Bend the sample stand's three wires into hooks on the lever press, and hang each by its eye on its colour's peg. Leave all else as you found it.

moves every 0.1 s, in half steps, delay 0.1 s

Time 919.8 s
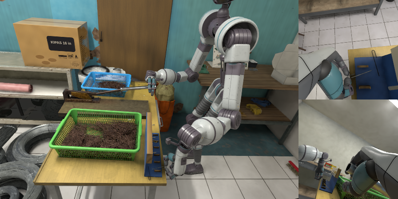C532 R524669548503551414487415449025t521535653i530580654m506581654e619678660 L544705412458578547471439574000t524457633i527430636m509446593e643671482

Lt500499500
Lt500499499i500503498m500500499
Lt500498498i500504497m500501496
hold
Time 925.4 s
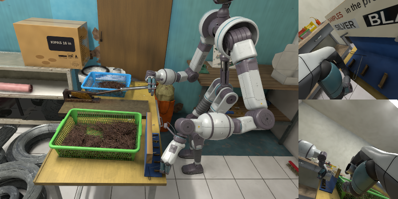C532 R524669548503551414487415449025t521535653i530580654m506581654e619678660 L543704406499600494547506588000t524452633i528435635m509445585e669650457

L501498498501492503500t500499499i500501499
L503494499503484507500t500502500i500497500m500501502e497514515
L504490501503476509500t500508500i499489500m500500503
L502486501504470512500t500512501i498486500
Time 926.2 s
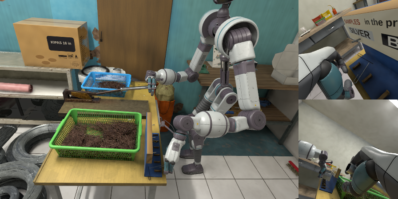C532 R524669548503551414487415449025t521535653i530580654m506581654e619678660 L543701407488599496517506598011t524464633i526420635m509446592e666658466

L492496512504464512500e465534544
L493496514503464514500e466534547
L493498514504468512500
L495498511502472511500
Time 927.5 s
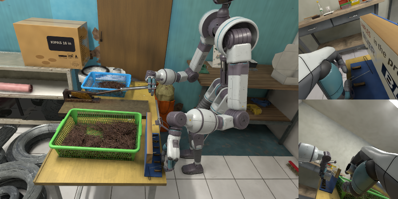C532 R524669548503551414487415449025t521535653i530580654m506581654e619678660 L540702412474596494476499597011t524464634i526420635m509446593e654670483

L499516497
L500514500
L500510500
hold
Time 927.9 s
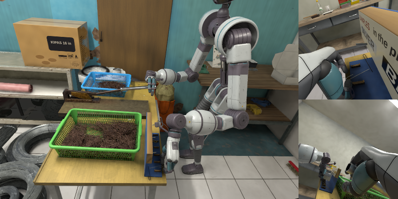C532 R524669548503551414487415449025t521535653i530580654m506581654e619678660 L540705411474596494476500597011t524464633i526420635m509446593e654670483

hold
Lt500496500i500504500
Lt500494500i500505500
Lt500495500i500505500
Li500505500
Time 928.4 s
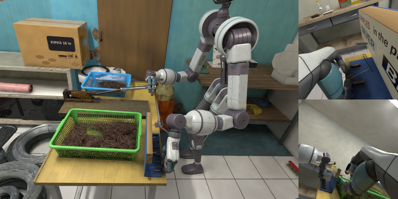C532 R524669548503551414487415449025t521535653i530580654m506581654e619678660 L540705411474596494476499597006t524461633i526423635m509446593e654670484

Li501505500
Lt500498500i501505500
Lt500497500i501505500
Lt500496500i500505500
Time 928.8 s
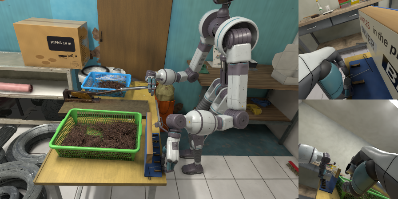C532 R524669548503551414487415449025t521535653i530580654m506581654e619678660 L540705411474596494476499597000t524458633i527429636m509446593e654670484

Lt500496500i500505500
Lt500496500
Lt501499499i501502498m500500499
Lt501498498i501503497m500500496
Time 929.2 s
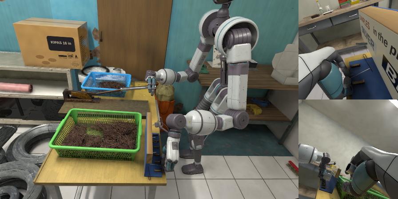C532 R524669548503551414487415449025t521535653i530580654m506581654e619678660 L540705411474596494476500597000t524455633i527432637m509446593e654670484

L500494500
L503480502m500500496e503494492
L509466504m500500496e508492488
L518460505
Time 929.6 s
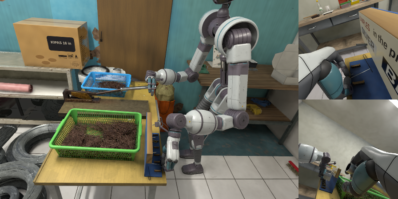C532 R524669548503551414487415449025t521535653i530580654m506581654e619678660 L540703412474596494476499597000t524456633i528432635m509446589e654670483

L524464507m500500496
L522470507
L514480507m500500496
L508492503
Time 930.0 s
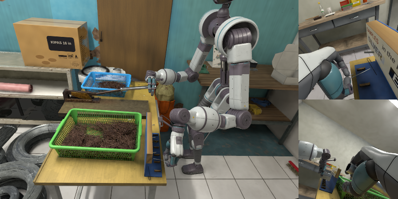C532 R524669548503551414487415449025t521535653i530580654m506581654e619678660 L544696413474596494476500597000t524456633i528432635m509446584e658669482

hold
hold
hold
R500488500 L511478502498506499500
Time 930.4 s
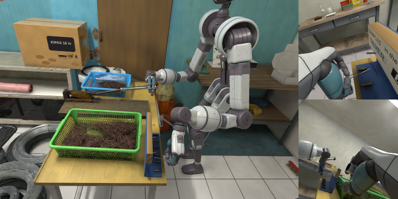C532 R524669548503551414487415449025t521535653i530580654m506581654e619678660 L545695413474596494476500597000t524456633i528432635m509446582e659669483

R497476501499500497500 L524454504497514501500
R496464499499500494500 L537428506496520502500e560476476
R496460499501500491500 L541416511498526503500e568470471
R493452500500500490500 L532400517499530504500e560466466
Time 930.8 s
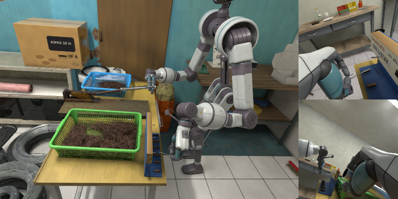C532 R523664548505550414485415449027t521532653i530580654m506581654e618678661 L550685414473596495486502599000t524456633i528432635m509446581e665667480

R492440502500500490500t501504500 L514394522503532507500e541468465
R490440500501500491500t501506500 L490396529506532509500e513472460
R487440501502500489500t501507499 L468402534510532510500e486480459
R486438500502500489500t501508499 L450408538512530511500e466484458
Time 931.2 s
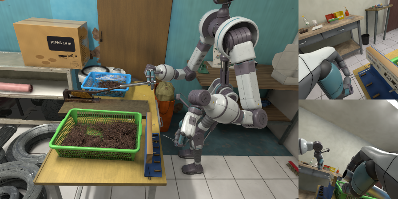C532 R522653548508550414479416450029t521531654i530580654m506581654e613677662 L551664420468595503508500600000t524456633i528432635m509446581e674660473

R486438500502500489500t501508499 L440414542512530511500e452486457
R486442500502500489500t501508499 L433426549509530511500e448488460
R486444500502500489500t501508499 L425440558506530509500e443488463
R486450500501500491500 L417458565500530507500e440490467
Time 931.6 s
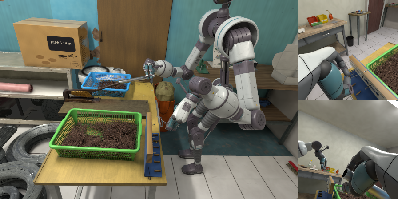C532 R519642548512549414473418449026t521534653i530580654m506581654e606675664 L538647430463592516529495596000t524456633i528432635m509446581e665657464

R486452500501500491500t501507499 L412472569496528507500e440490471
R488464499 L413490571492526504500
R488466499501500496500 L410494572491526503500
R494482498 L409502574489526502500
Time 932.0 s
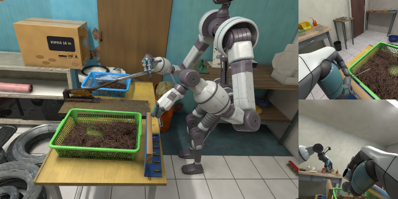C532 R516633548514549414468420449024t521535653i530580654m506581654e600673665 L521642444464591519547500588000t524456633i528432635m509446581e653655458

Rt501506499 L411504575488524504500
R500496500503500499500 L411504575488524504500
L410504576489524505500
L408502575488524504500
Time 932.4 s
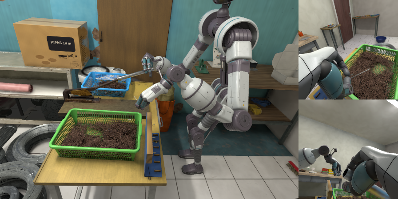C532 R516632548515549414467420449024t521536653i530580654m506581654e599672665 L503643459467593517561508579000t524456633i528432635m509446581e639654455

L409504574489524502500
L409506574489524502500e422492508
Rt501505499 L409510574489524505500
L408514571489524505500
